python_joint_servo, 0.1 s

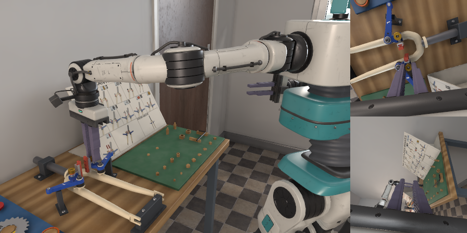R joints 32 45 -60 111 140 -27 -2, 390 51 197, 11 99 0, 0 0 -100, 22. L joints 91 108 -100 70 93 -82 82, 194 743 102, 0 0 -100, 86 51 0, 16. Torso joints 384. Base. Camera -550 754 513, 87 -32 -37, -34 -94 1
right.servo_j([0.553, 0.777, -1.045, 1.944, 2.452, -0.478, -0.035])
right.gripper.move(0.022)
left.servo_j([1.595, 1.884, -1.747, 1.216, 1.618, -1.423, 1.431])
left.gripper.move(0.016)
torso.move(0.384)
base.move(0.000, 0.000, 0.000)

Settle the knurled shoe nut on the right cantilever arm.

right.servo_j([0.552, 0.778, -1.045, 1.946, 2.452, -0.478, -0.035])
left.servo_j([1.595, 1.893, -1.745, 1.229, 1.616, -1.423, 1.435])
left.gripper.move(0.031)
